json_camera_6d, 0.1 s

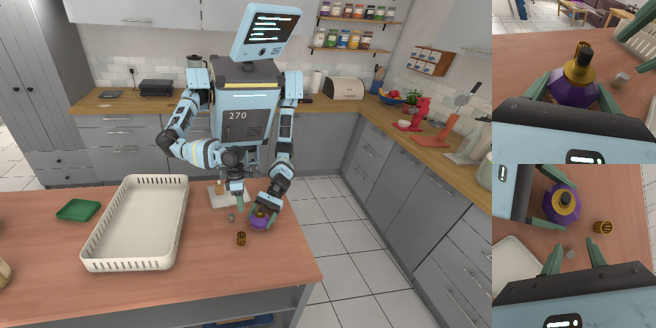R -19 166 899, 14 94 32, -1 32 -95, 44. L 52 237 930, -51 73 -46, -85 -34 40, 80. Base. Camera 744, 6 -82 -57
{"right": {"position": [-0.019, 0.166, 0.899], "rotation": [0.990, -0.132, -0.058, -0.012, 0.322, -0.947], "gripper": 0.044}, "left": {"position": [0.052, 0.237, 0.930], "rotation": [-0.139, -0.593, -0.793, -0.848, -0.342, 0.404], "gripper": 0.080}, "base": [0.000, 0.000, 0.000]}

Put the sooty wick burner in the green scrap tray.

{"right": {"position": [0.007, 0.156, 0.887], "rotation": [0.899, -0.236, -0.368, -0.308, 0.255, -0.917], "gripper": 0.044}, "left": {"position": [0.052, 0.237, 0.930], "rotation": [-0.142, -0.592, -0.793, -0.848, -0.340, 0.405], "gripper": 0.070}, "base": [0.000, 0.000, 0.000]}
